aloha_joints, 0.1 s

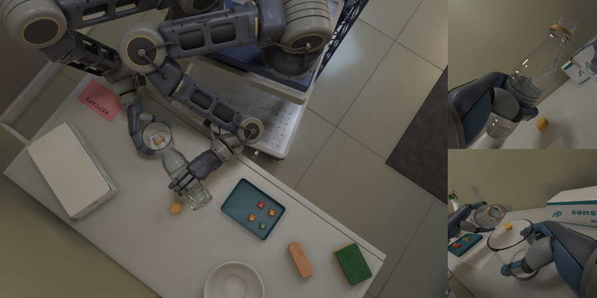R joints 36 61 3 140 109 75 -126, 542 -109 51, 12 92 -38, 99 -13 0, 69, tips 12 -2 104, 18 80 105, 3 80 105, -10 79 102. L joints -62 86 -49 142 21 -109 68, 628 -2 85, 68 -40 -62, -60 18 -78, 42, tips 12 -15 104, 17 -73 107, 3 -67 105, -11 -69 102. Torso joints 541. Camera 688 136 1025, -19 -7 -98, -38 92 1
[-1.078, 1.508, -0.855, 2.483, 0.362, -1.908, 1.188, 0.53, 0.012, -0.015, 0.104, 0.017, -0.073, 0.107, 0.003, -0.067, 0.105, -0.011, -0.069, 0.102, 0.629, 1.064, 0.053, 2.444, 1.895, 1.315, -2.194, 0.86, 0.012, -0.002, 0.104, 0.018, 0.080, 0.105, 0.003, 0.080, 0.105, -0.010, 0.079, 0.102, 0.541]

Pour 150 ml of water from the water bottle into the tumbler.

[-1.101, 1.519, -0.887, 2.496, 0.377, -1.902, 1.137, 0.32, 0.015, -0.041, 0.097, 0.017, -0.062, 0.107, 0.004, -0.054, 0.103, -0.010, -0.065, 0.102, 0.629, 1.065, 0.053, 2.444, 1.894, 1.316, -2.194, 0.67, 0.013, 0.030, 0.102, 0.018, 0.063, 0.106, 0.003, 0.071, 0.105, -0.009, 0.073, 0.102, 0.541]
